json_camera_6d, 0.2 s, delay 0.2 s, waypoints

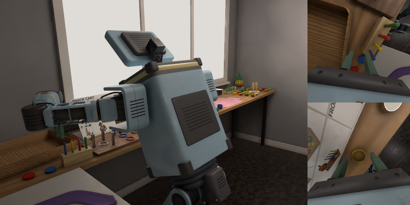R 102 160 1742, 4 97 22, 99 -1 -11, 67. L -508 179 1245, 5 97 23, 77 11 -63, 33. Base. Camera 584, -4 -97 -22
{"right": {"position": [0.102, 0.160, 1.742], "rotation": [0.108, -0.226, 0.968, 0.993, -0.014, -0.114], "gripper": 0.067}, "left": {"position": [-0.508, 0.179, 1.245], "rotation": [0.641, -0.209, 0.738, 0.766, 0.112, -0.633], "gripper": 0.033}, "base": [0.000, 0.000, 0.000]}

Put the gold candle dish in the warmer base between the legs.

{"right": {"position": [0.103, 0.179, 1.746], "rotation": [0.122, -0.222, 0.968, 0.992, -0.016, -0.128], "gripper": 0.067}, "left": {"position": [-0.508, 0.179, 1.245], "rotation": [0.649, -0.207, 0.732, 0.759, 0.113, -0.641], "gripper": 0.033}, "base": [0.000, -0.001, 0.000]}
